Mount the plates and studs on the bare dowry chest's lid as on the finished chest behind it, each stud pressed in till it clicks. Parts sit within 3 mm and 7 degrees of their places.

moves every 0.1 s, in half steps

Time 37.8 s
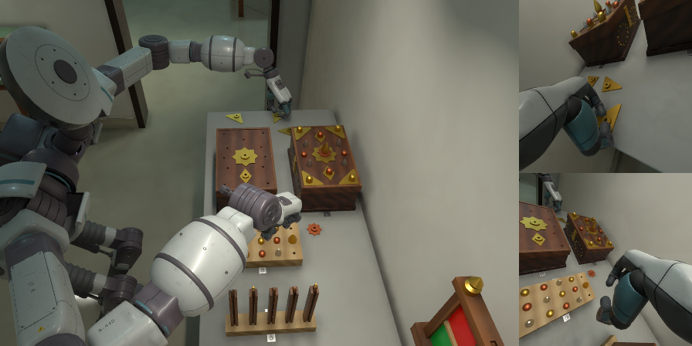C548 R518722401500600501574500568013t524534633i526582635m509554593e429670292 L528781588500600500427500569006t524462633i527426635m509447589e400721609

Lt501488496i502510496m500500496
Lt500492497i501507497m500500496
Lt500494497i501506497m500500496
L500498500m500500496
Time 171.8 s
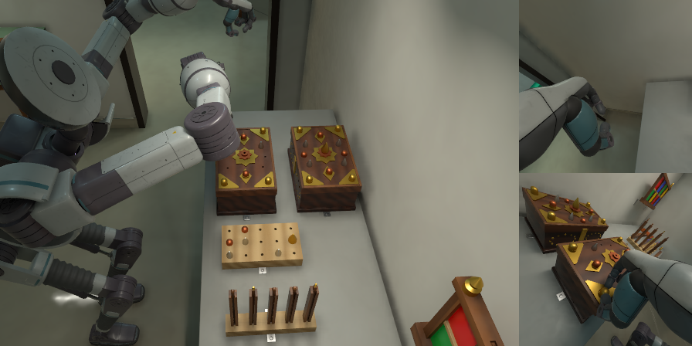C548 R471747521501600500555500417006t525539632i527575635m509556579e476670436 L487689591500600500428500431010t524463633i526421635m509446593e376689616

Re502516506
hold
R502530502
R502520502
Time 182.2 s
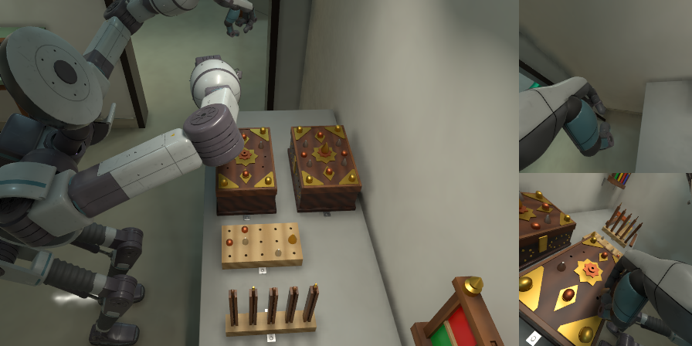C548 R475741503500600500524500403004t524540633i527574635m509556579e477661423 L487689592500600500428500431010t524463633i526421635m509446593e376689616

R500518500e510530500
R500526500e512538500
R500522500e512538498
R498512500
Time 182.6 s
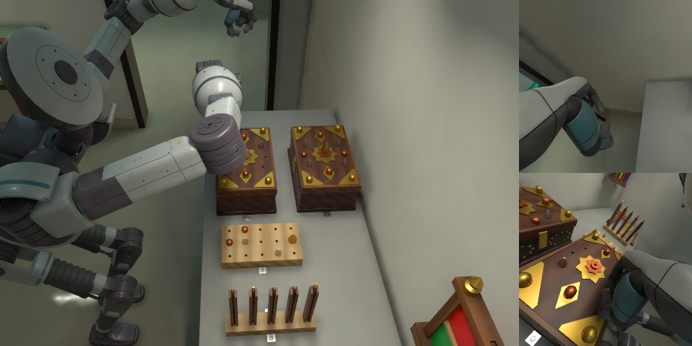C548 R475745503500600500524500403004t524540633i527574635m509556579e480668422 L488689592500600500428500431010t524463633i526421635m509446593e376689616

R498504500
hold
hold
R502516502t502516492i503485492
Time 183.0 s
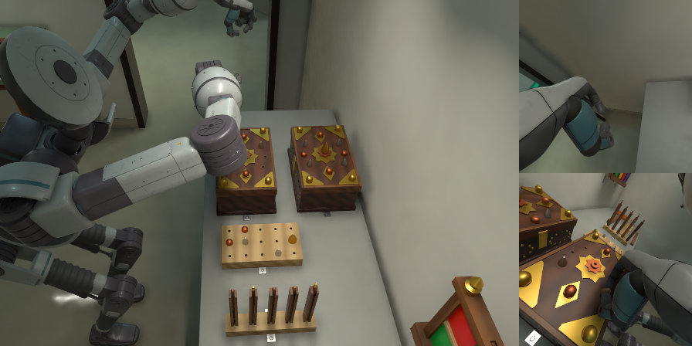C548 R475746503500600500524500403004t524540633i527574635m509556579e480669422 L487689592500600500428500431010t524463633i526421635m509446593e376689616

R502534502t503524487i504478487
R500542500t504525486i505477486
R500538500t504525486i505476486
R502534500
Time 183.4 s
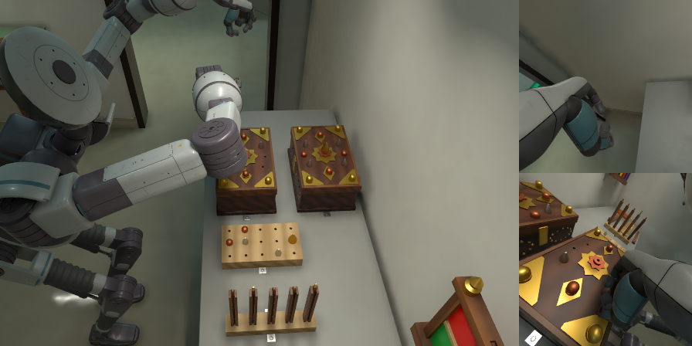C548 R475750503501600500524500403004t524540632i527574634m509556579e480671423 L487689591500600500428500431010t524463633i526421635m509446593e376688616

R500532500
hold
hold
R500520502
R500510502
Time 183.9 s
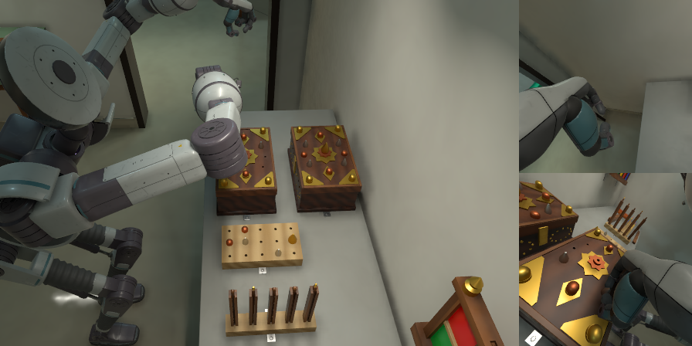C548 R475750503501600500524500403004t524540632i527574634m509556579e480671423 L487689592500600500428500431010t524463633i526421635m509446593e376689616

R500502502
R500498500
R500498500
R500498500i505476485
hold
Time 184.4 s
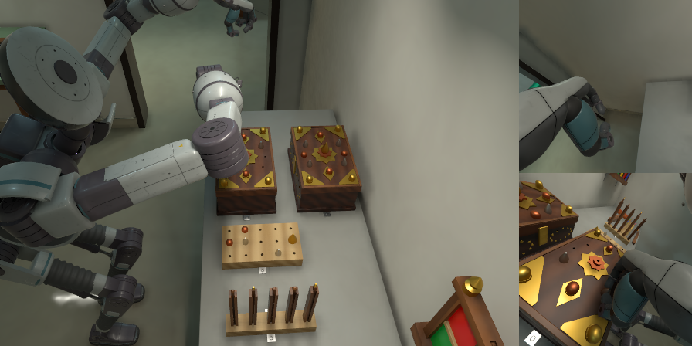C548 R475750503500600500524500403003t524541634i527573636m509556579e480671423 L487689592500600500428500431010t524463633i526421635m509446593e376689616

R500498502500502500500
hold
hold
hold
R500496500
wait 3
Rt501514494i502487493
R500498500t500500499i500499500
Rt500499500i500501500
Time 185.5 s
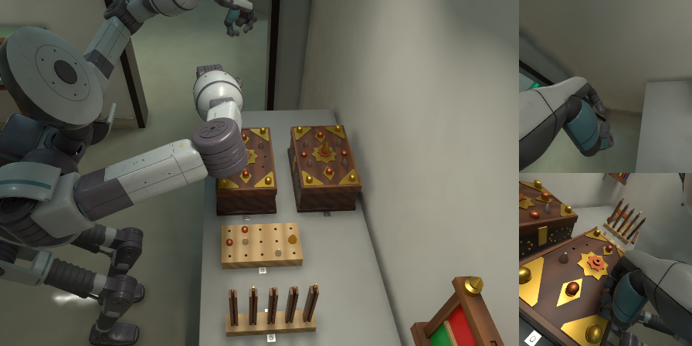C548 R475750503500600500523500403003t524541634i527573636m509556579e480671423 L488689592500600500428500431010t524463633i526421635m509446593e376689616

R500500500
Rt500499500i500501500
Rt500498500i500501500
Rt501494500i500506500m500500501
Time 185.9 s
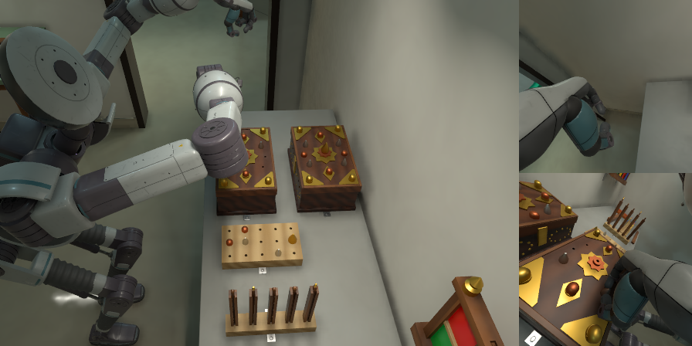C548 R475749503500600500523500403007t524538634i527575636m509556579e480671423 L487689592500600500428500431010t524463633i526421635m509446593e376689616

Rt500493500i499509499m500499506
Rt500496500i499507499m500500507
Rt500500499i499502499m500500507
Rm500500507
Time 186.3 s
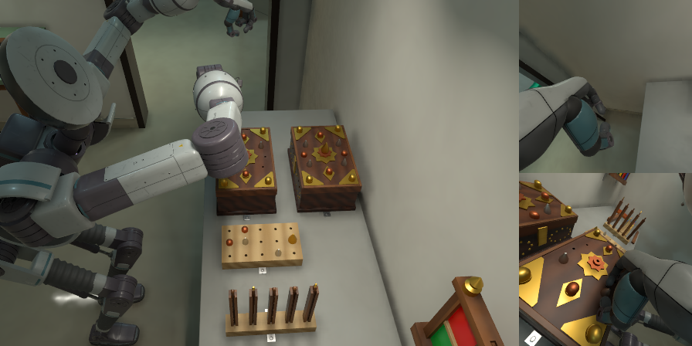C548 R475749503500600500523500403014t524534633i526583635m509555587e480671423 L487689592500600500428500431010t524463633i526421635m509446593e376689616

Rt500501500m500499506
R500484500i500499500m500499505
R500458500
R505442484500494500500
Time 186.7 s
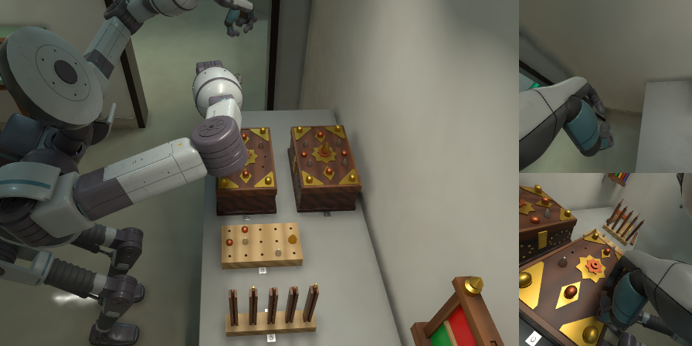C548 R475744503500600500523500403013t524534633i526582635m509554593e480669422 L488689592500600500428500431010t524463633i526421635m509446593e376689616

R510446456500486500500
R519462425500480500500e499444422
R526478401500474500500e483408407
R528490391500472500500e478408395
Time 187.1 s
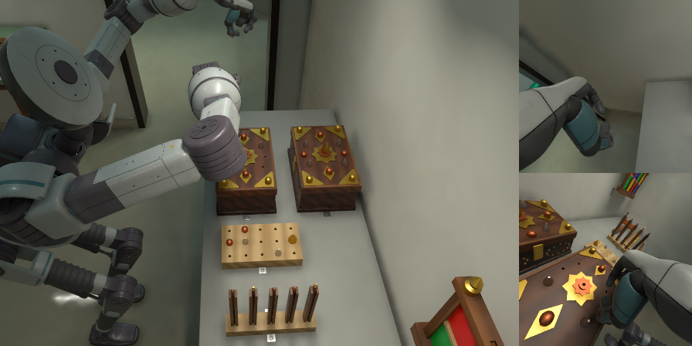C548 R480737487501600500539500408013t524535634i526582635m509554593e479657408 L488689592500600500428500431010t524463633i526421635m509446593e376689616

R526498387500470500500e484442383
R526506387498470502500e494480378
R528512387498470500500e495496374
R528518389500472500500e491508374
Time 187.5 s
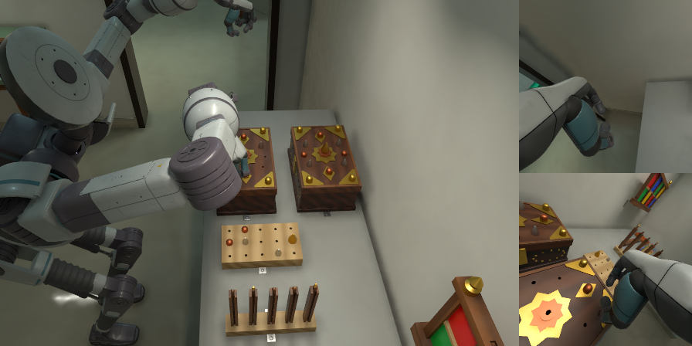C548 R485739463500600500558500418013t524535634i526582635m509554593e477649382 L488689592500600500428500431010t524463633i526421635m509446593e376688616

R526526391500472500500e485512371
R526534395500470500500e481520373
R524542397498470500500e476524379
R521558407498472500500e482550385
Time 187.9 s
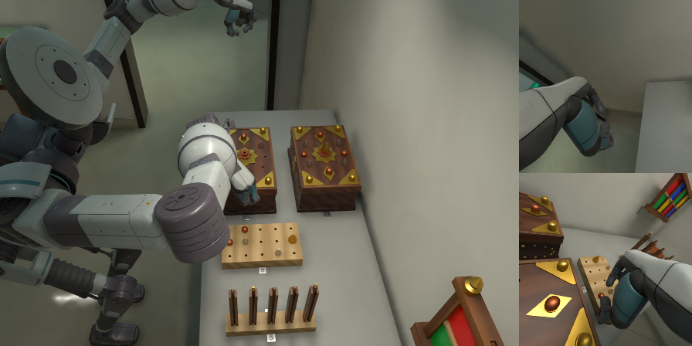C548 R491747441500600500574500432013t524535634i526582635m509554593e473653356 L487689592500600500428500431010t524463633i526421635m509446593e376689616

R519576419500472498500e484564395
R514584440500474498500
R507574466500478500500
R502552488500486500500
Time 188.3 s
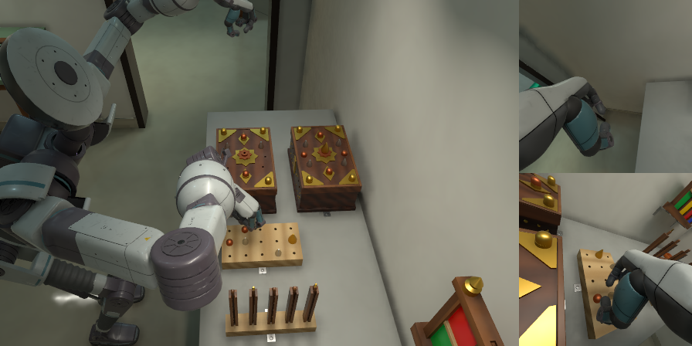C548 R494762431500600500584500446013t524535634i526582635m509554593e471665339 L488689592500600500428500431010t524463633i526421635m509446593e376689616

R500526498
R500506500500498498500
hold
hold
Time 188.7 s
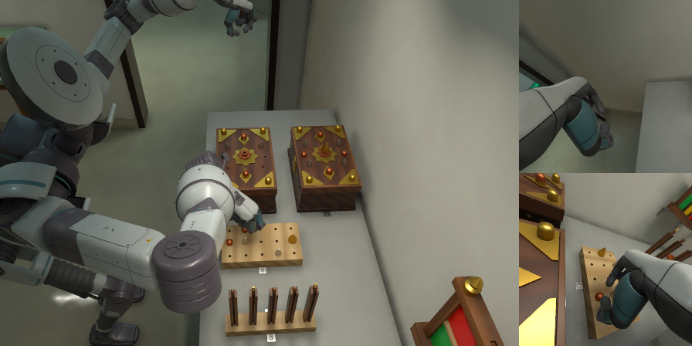C548 R493764431500600500585499448013t524535634i526582635m509554593e471667339 L487689592500600500428500431010t524463633i526421635m509446593e376689616

hold
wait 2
R500514500
R500530500
R502538500
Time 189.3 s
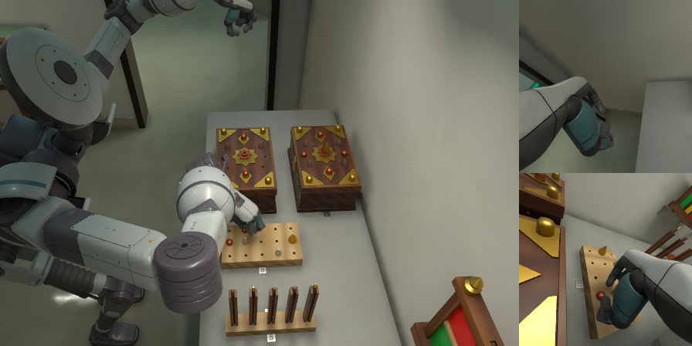C548 R493767431500600500585500448013t524535634i526582635m509554593e472669339 L487689592500600500428500431010t524463633i526421635m509446593e376689616

R502532500
R500520500
hold
hold
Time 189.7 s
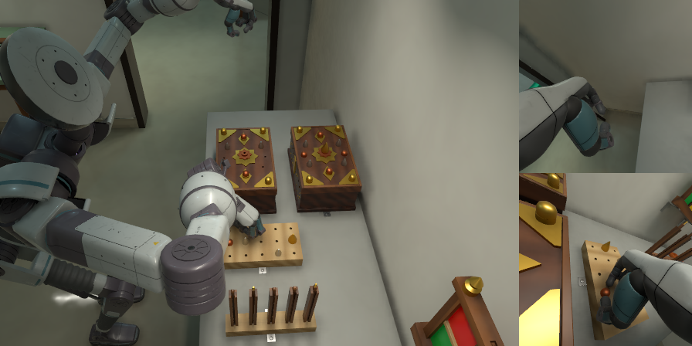C548 R494772431500600500585500448013t524535634i526582635m509554593e473672340 L488689592500600500428500431010t524463633i526421635m509446593e376689616

Rt500501500i500498500
Rt500504500i501495500
hold
Rt500504500i501495500
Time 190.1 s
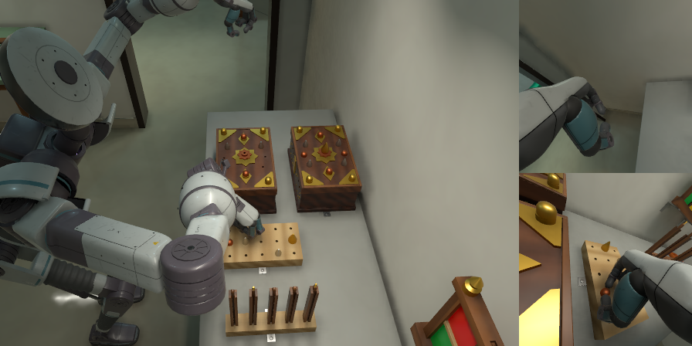C548 R494772431500600500585500448007t524538634i527577635m509554593e473672340 L488689592500600500428500431010t524463633i526421635m509446593e376689616

Ri500495500
Ri500495500
Rt500500499i500498499
Rt500505496i501494496m500500497
Rt501511494i502490494m500499496
